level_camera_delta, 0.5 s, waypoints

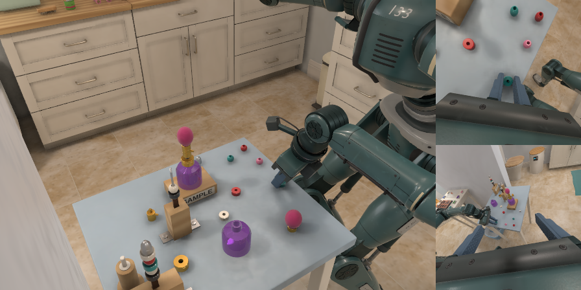R 109 233 904, -42 55 -72, -82 12 57, 110. L 128 572 608, -28 91 29, 71 0 70, 21. Base. Camera 590, -2 61 79, 100 3 0

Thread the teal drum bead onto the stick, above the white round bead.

L469474481500486500492 B500500500
